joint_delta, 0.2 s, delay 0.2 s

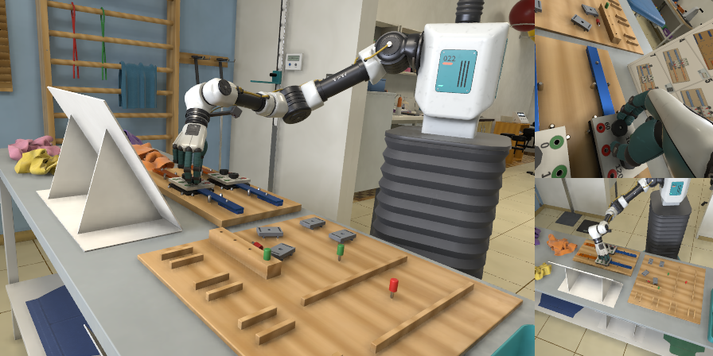R joints 21 55 76 75 -71 -41, 479 -538 59, -1 -1 -100, 89 45 -1, 33, tips 15 23 124, 24 71 125, 6 71 125, -10 40 66, -21 39 60. Torso joints 332. Base. Camera 1245 116 315, -84 -48 -24, -51 86 7

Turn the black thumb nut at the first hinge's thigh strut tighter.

R577473417520413351499t500500500i500499500m500500500r500500499l500500500 B500500500
